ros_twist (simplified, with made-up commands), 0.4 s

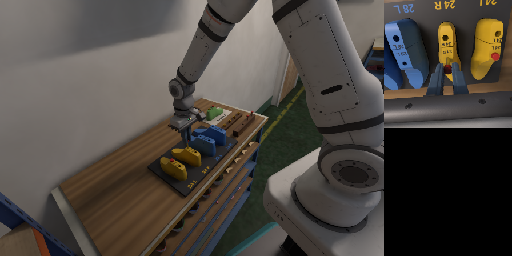R 253 -430 142, 1 -1 -100, 93 36 1, 12. Base. Camera 462 78 589, -34 -74 -58, -88 47 -8

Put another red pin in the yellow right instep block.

twist: {linear: {x: 0.000, y: -0.001, z: -0.034}, angular: {x: 0.00, y: 0.00, z: 0.00}}
gripper: {position: 0.000}
cmd_vel: {linear: {x: 0.000, y: 0.000}, angular: {z: 0.000}}
